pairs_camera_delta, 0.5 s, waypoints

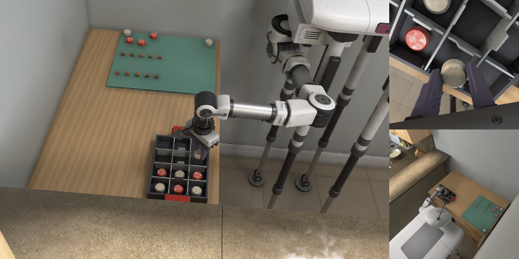R 15 77 1384, -7 67 74, -67 -58 46, 31. Base. Camera 1140, 8 -67 -74

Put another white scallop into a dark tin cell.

position x=-2 y=+27 z=+27 grip=-1
